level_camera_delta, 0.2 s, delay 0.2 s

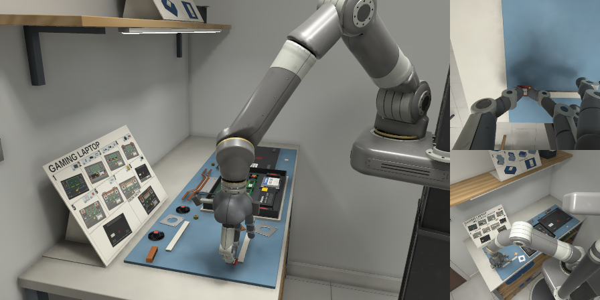R 28 541 789, 0 100 -1, 27 1 96, 7, tips 0 -15 176, 30 105 171, 0 15 178, -30 105 171. Base. Camera 593, 1 32 95, 100 -2 0

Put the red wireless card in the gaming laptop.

R500499501500500500493t500508497i500493504m500486494r500490505 B500500500
